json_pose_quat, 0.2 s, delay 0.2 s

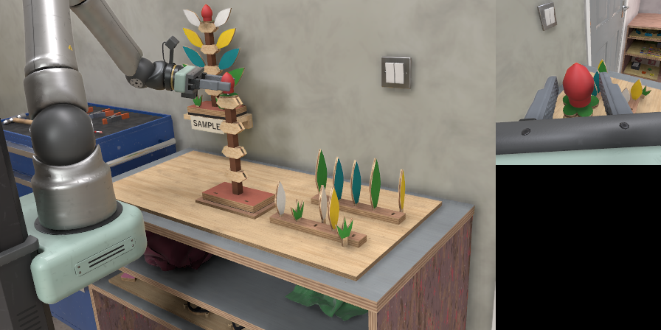R 516 26 329, 51 -84 -17, -85 -52 1, 48. Base. Camera -467 -902 593, 70 63 -33, 65 -76 -8
{"arm": {"position": [0.516, 0.026, 0.329], "rotation": [0.316, 0.670, -0.373, 0.559], "gripper": 0.048}, "base": [0.000, 0.000, 0.000]}

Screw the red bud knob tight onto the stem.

{"arm": {"position": [0.518, 0.026, 0.328], "rotation": [0.255, 0.738, -0.360, 0.510]}}
